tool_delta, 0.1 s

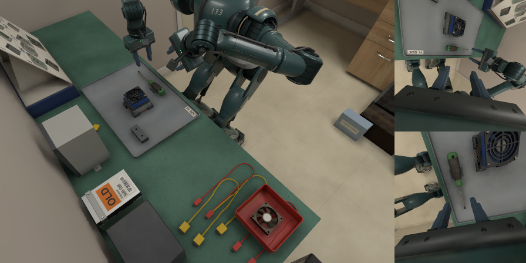R -227 657 826, 0 100 0, -76 -1 -64, 46. L -76 513 647, -44 74 51, -48 -67 56, 48. Base. Camera 778, -1 82 58, 100 1 0

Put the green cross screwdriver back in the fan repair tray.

R497500493500500500500 L500500500500500500500 B500500500
